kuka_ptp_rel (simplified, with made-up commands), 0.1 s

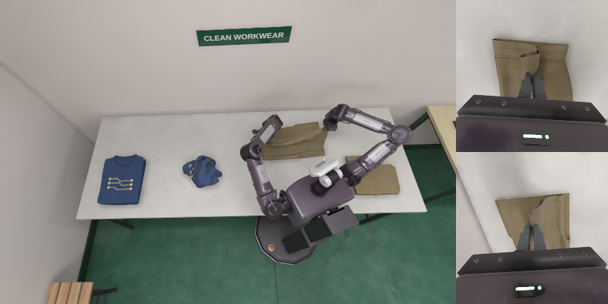R joints -13 125 21 117 -73 25 65, 432 -360 195, 13 -5 -99, -92 37 -13, 6. L joints 113 2 -120 73 -70 32 48, 539 10 94, -3 1 -100, 93 -36 -4, 4. Torso joints 639. Base. Camera -117 483 1554, 42 -13 -90, -37 -93 -4

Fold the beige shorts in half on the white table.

R: PTP_REL {A1 -2.17, A2 0.45, A3 -0.05, A4 -1.39, A5 1.36, A6 -0.49, A7 -0.38}
L: PTP_REL {A1 -0.70, A2 -1.02, A3 -0.77, A4 -2.14, A5 -0.11, A6 1.23, A7 -1.19}
L: GRIP(0.0)
